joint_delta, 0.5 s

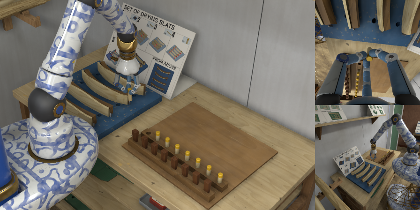R joints -7 30 7 111 -6 39 40, 480 96 152, 0 0 -100, 92 -39 -1, 11, tips 0 -10 144, 14 5 146, -14 5 146. Torso joints 560. Base. Camera -571 -1032 1240, 59 54 -60, 69 -73 2

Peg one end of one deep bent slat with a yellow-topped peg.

R362582496345490560622489t500499500i494499497m506499497 B500500500
